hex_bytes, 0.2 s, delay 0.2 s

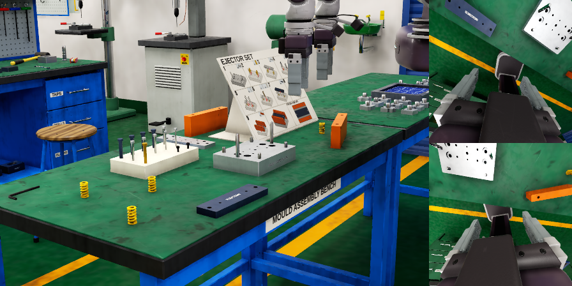R 301 238 1706, 0 100 0, 29 0 96, 94. L 194 234 1449, 0 100 0, 29 0 96, 94. Base. Camera 487, 0 25 97, 100 2 0

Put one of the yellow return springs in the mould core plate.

81D8E38798008008007A48007FB7FE800800800000800800800
